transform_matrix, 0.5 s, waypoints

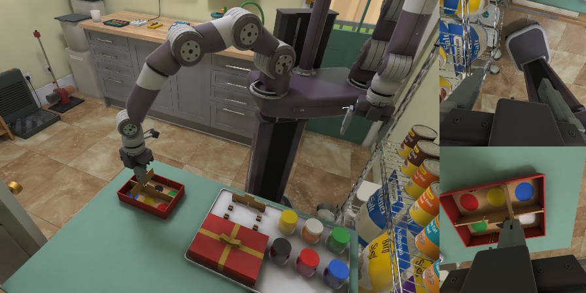R 156 -648 97, -1 1 -100, -56 -83 0, 2. L 252 68 277, -1 0 -100, -56 -83 0, 94. Base. Camera 794 -519 738, -75 17 -64, 19 98 4
right matrix: 0.829 -0.559 -0.010 0.156 -0.559 -0.829 0.007 -0.648 -0.012 0.000 -1.000 0.097; gripper: 0.002
left matrix: 0.828 -0.561 -0.007 0.252 -0.561 -0.828 0.003 0.068 -0.007 0.001 -1.000 0.277; gripper: 0.094
base: 0.000 0.000 0.000

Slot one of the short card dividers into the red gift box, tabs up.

right matrix: 0.830 -0.558 -0.009 0.156 -0.558 -0.830 0.007 -0.648 -0.011 -0.001 -1.000 0.092; gripper: 0.000
left matrix: 0.828 -0.561 -0.007 0.252 -0.561 -0.828 0.004 0.068 -0.008 0.001 -1.000 0.277
